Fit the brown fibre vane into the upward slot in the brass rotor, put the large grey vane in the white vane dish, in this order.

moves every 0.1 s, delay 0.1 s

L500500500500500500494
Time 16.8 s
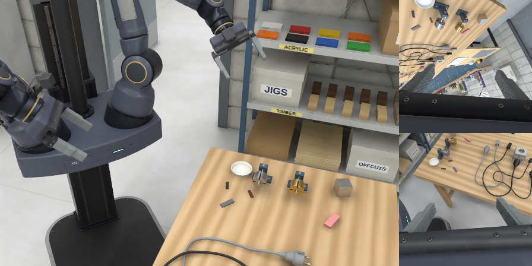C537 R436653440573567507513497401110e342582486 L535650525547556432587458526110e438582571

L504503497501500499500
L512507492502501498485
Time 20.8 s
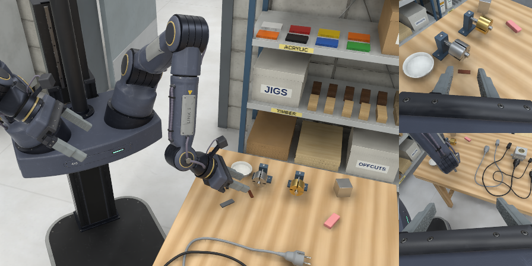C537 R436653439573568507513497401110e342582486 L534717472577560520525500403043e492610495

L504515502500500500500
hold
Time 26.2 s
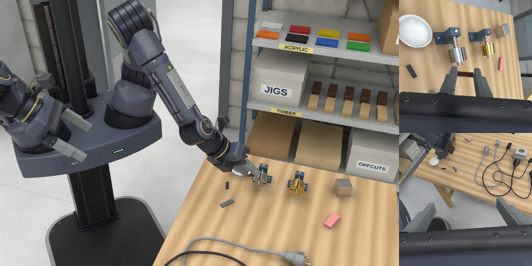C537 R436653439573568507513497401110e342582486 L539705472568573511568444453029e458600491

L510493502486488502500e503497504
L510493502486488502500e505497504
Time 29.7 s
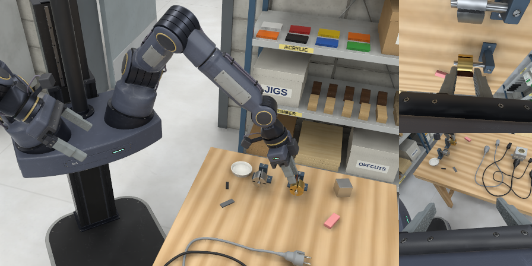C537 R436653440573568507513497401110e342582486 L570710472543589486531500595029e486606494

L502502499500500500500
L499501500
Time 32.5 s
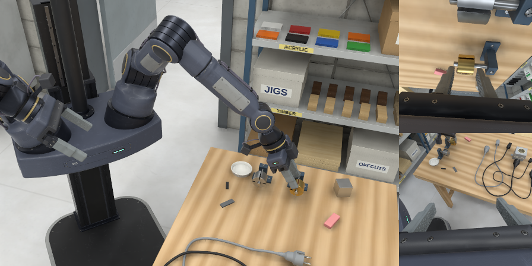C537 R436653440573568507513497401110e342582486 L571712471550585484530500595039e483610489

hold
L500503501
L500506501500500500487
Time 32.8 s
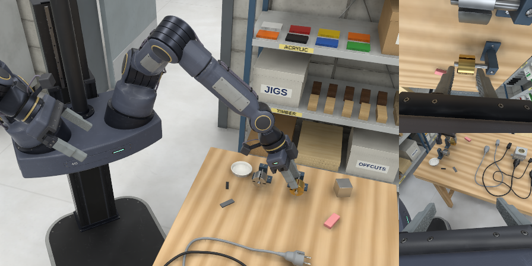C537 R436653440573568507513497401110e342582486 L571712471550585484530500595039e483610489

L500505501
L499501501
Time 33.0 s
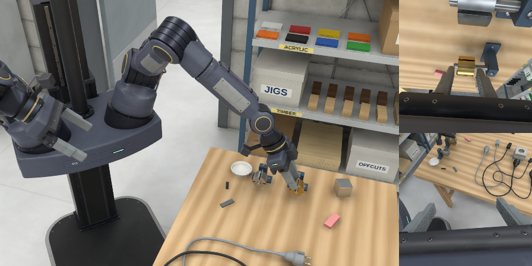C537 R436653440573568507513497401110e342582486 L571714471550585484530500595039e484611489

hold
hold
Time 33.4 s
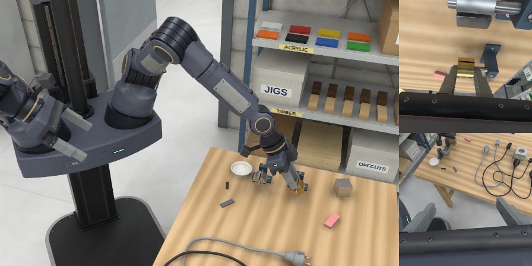C537 R436653440573568507513497401110e342582486 L571714471550585484530500595030e484611489

hold
L500499501500500500510
L500499501500500500509
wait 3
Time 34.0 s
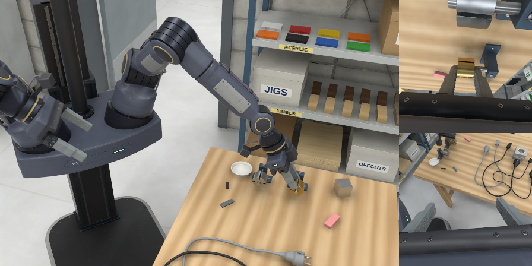C537 R436653440573568507513497401110e342582486 L571714471550585484530500595032e484611489

L499499500
hold
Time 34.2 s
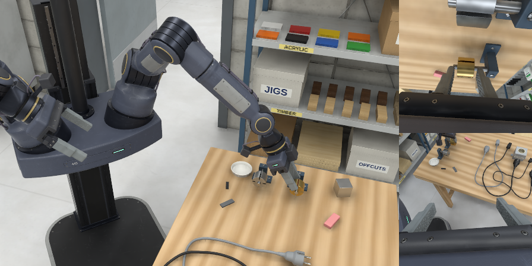C537 R436653440573568507513497401110e342582486 L571714471550585484530500595039e484611489

hold
hold
L497490502
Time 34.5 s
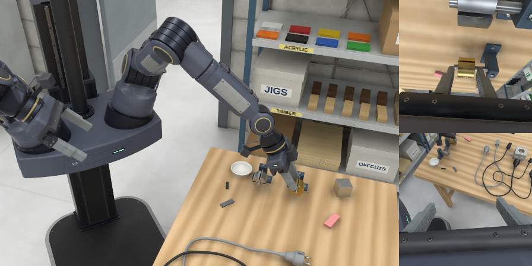C537 R436653440573568507513497401110e342582486 L571714471550585484530500595039e484611489

L493481502500501500500
L490480501504506500500
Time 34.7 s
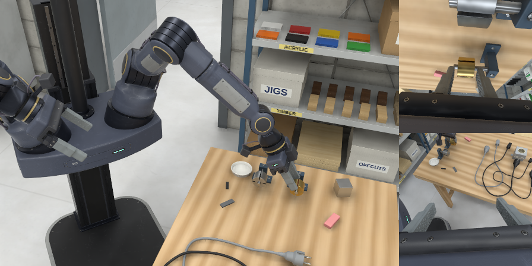C537 R436653440573568507513497401110e342582486 L571713471550585484530500595039e483610489

L489487500508511499497
L489492499511513499500
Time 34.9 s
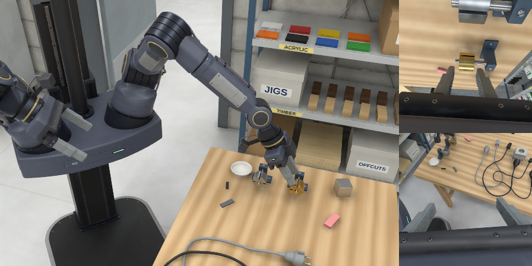C537 R436653440573568507513497401110e342582486 L569708471550585484534498594039e480608489

L488493499511514499500
L485494498511515500500
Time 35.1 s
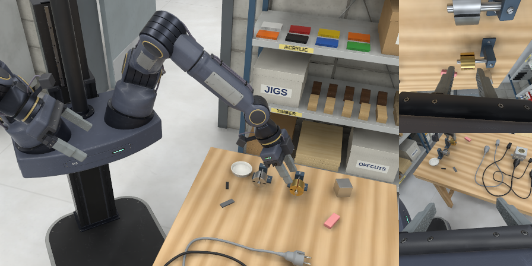C537 R436653440573568507513497401110e342582486 L567707471549586486542491590036e477607489

L485495499511515500500
L485497498511516500500
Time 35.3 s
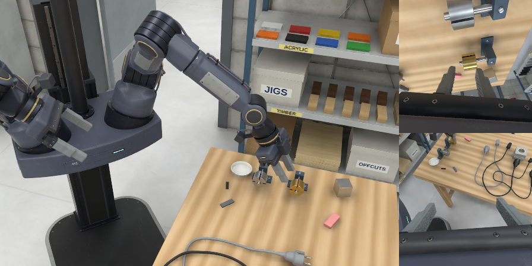C537 R436653439573568507513497401110e342582486 L564705470548587488552483584036e474607488

L485498498511515500500
L484498499511515500500
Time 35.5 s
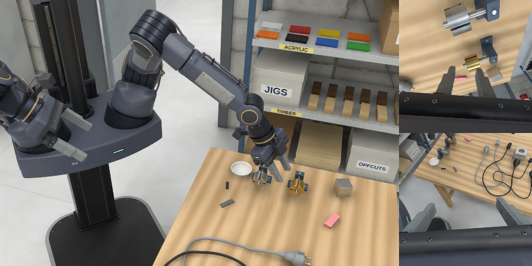C537 R436653440573568507513497401110e342582486 L560705470546588490561477575036e472606488

L484498499511515501500
L485499498510515501500
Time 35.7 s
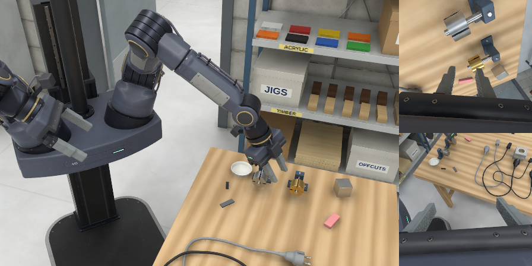C537 R436653439573568507513497401110e342582486 L557705469545589492569471566036e469606487

L485500498510515501500
L484500498510515501500
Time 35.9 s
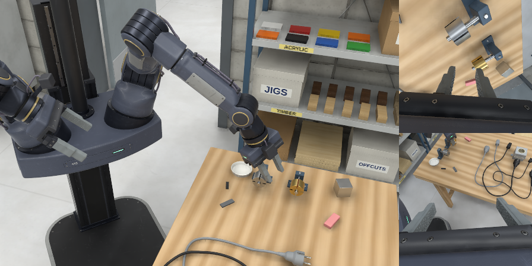C537 R436653440573568507513497401110e342582486 L554704469544590494576467555036e467605487

L484500499510515501497
L484500498510516501500
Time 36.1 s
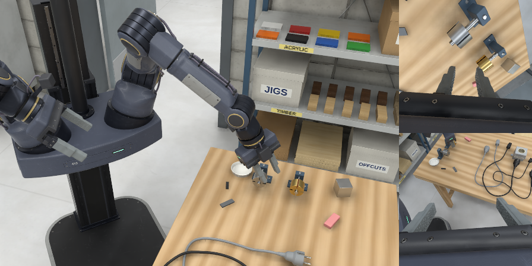C537 R436653440573568507513497401110e342582486 L551705468542590496582463544036e465605487

L484501498510516502500
L484501498510516502500
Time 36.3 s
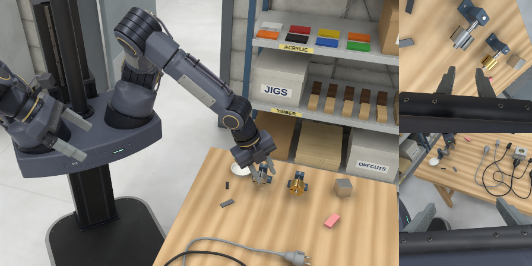C537 R436653440573568507513497401110e342582486 L547705468541591498587461531036e463605487

L484502499510516502500
L485502499509516502500
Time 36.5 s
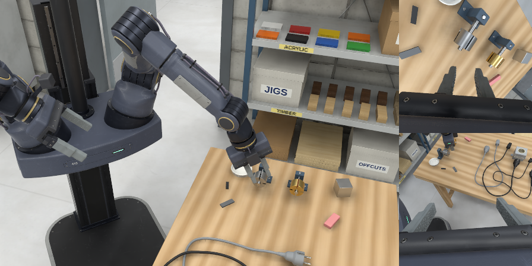C537 R436653439573568507513497401110e342582486 L544705467540592500590461518033e461604488

L485503499509515502500
L485503499509515502500
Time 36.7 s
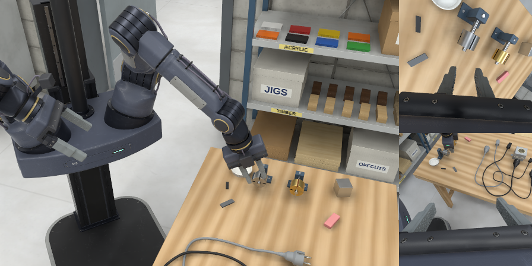C537 R436653439573568507513497401110e342582486 L541706466539592501592461504033e460604488

L485504499509516503497
L485505498509516503500
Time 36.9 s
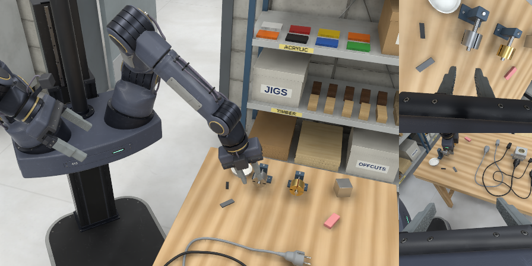C537 R436653439573568507513497401110e342582486 L538706466538593503592463491033e459604488

L485506499509516503500
L485506499509516503500
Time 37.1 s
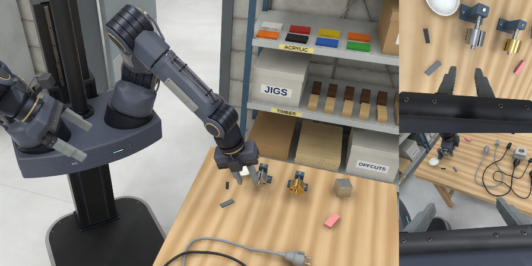C537 R436653440573568507513497401110e342582486 L535708465536593505591466478033e458604488

L486507499509517503500
L488508499509516504500
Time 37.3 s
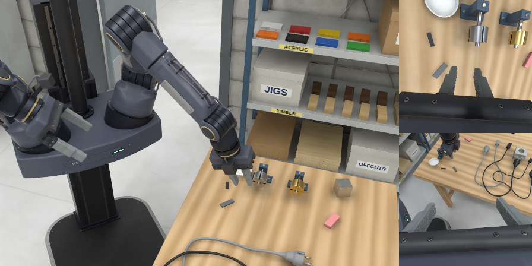C537 R436653439573568507513497401110e342582486 L531709465535594507589470465030e457604488

L488509500508516504500
L490511500508516504500
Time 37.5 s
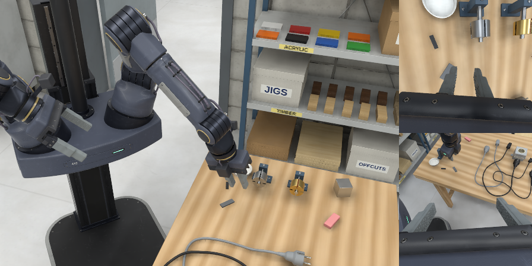C537 R436653439573567507513497401110e342582486 L529711465533594509584475452030e457604487

L490513500508516504500
L492514501508516504500
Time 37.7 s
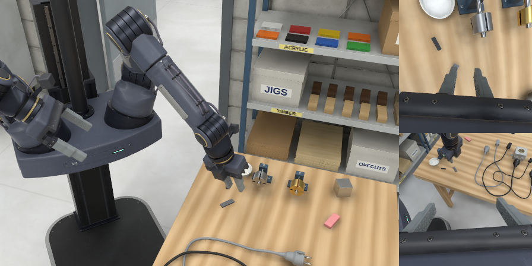C537 R436653439573567507513497401110e342582486 L527713464532594511579480441030e458605487

L494513502508516504500
L496511501507516504500
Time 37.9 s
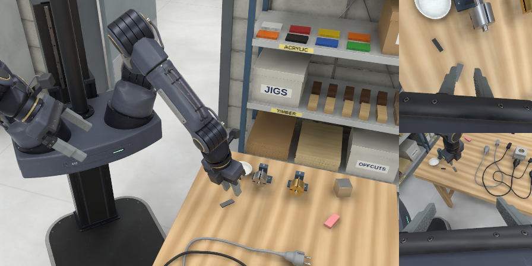C537 R436653439573567507513497401110e342582486 L525716464530594513571487431030e459606486

L497511501507515504500
L498509502506511504500
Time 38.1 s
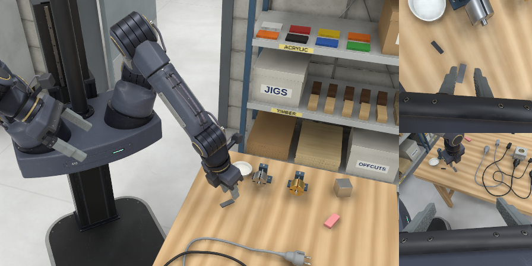C537 R436653439573567507513497401110e342582486 L524719464529594515563493423030e461607485

L499507502504508503500
L499503501
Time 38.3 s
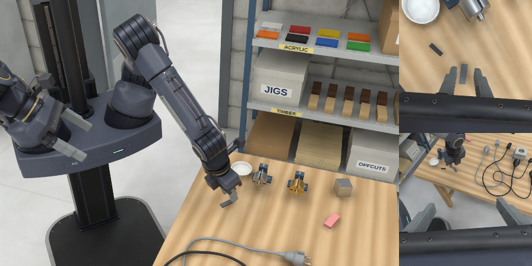C537 R436653439573567507513497401110e342582486 L523721465528595517556498417030e463608484

hold
hold
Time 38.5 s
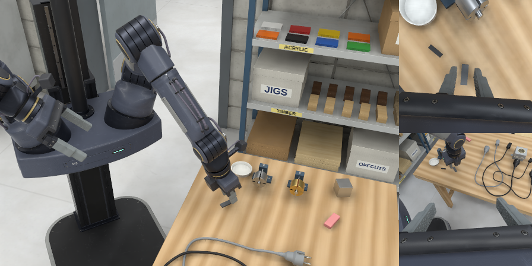C537 R436653439573568507513497401110e342582486 L523722465527595517553500415030e464608484

hold
L499503501
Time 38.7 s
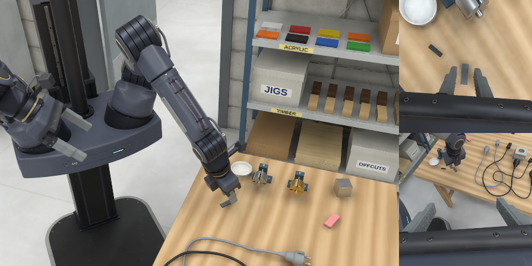C537 R436653439573567507513497401110e342582486 L523722465527595517553500415030e464608484

L499507501
L499509501
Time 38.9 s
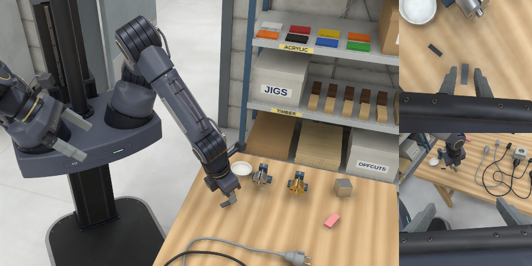C537 R436653440573567507513497401110e342582486 L523723465527595517553500415030e464609484

L500508500
L500506501
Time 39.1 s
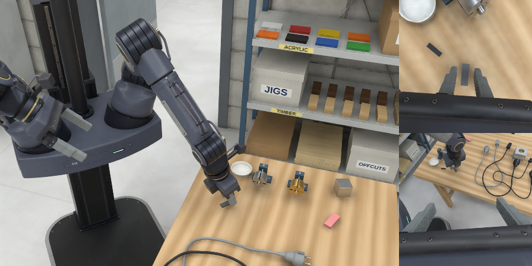C537 R436653439573567507513497401110e342582486 L523725465527595517553500415030e464610483

L500504501
L499502501
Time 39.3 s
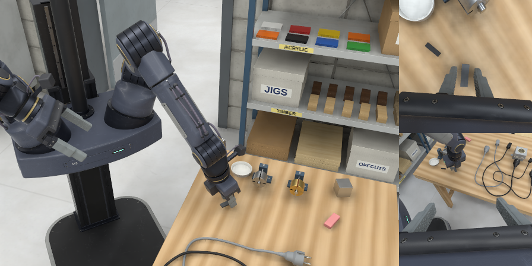C537 R436653439573568507513497401110e342582486 L523726465527595517553500415030e464611482

hold
hold
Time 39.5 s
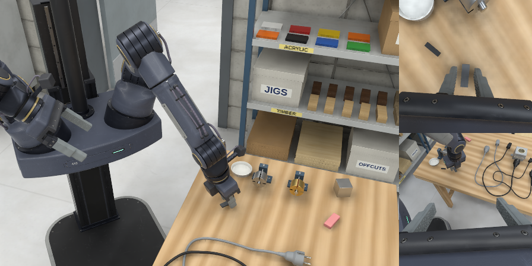C537 R436653439573568507513497401110e342582486 L523727465527595517553500415030e464611482

L500499501500500500478
hold
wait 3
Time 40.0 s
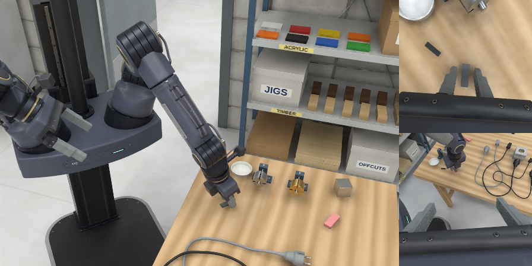C537 R436653439573567507513497401110e342582486 L523727465527595517553500415030e464611482

hold
L500498501
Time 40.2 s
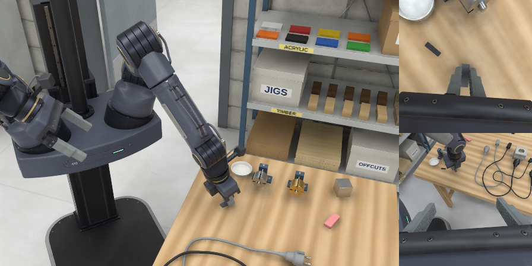C537 R436653439573567507513497401110e342582486 L523727465527595517553500415013e464611482

L500493501
L500486501500500500495
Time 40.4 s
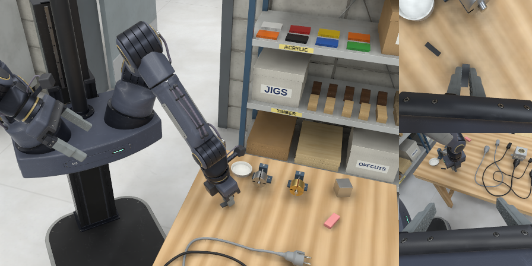C537 R436653439573567507513497401110e342582486 L523726465527595517553500415013e464611482

L500481501
L500481501
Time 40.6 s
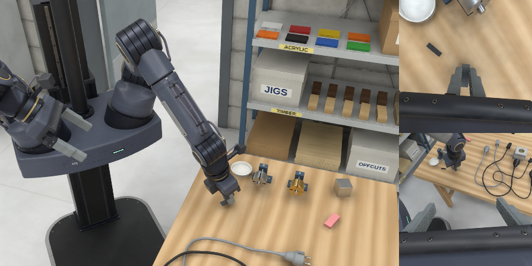C537 R436653439573568507513497401110e342582486 L523724465527595517553500415013e464609483

L500487501
hold
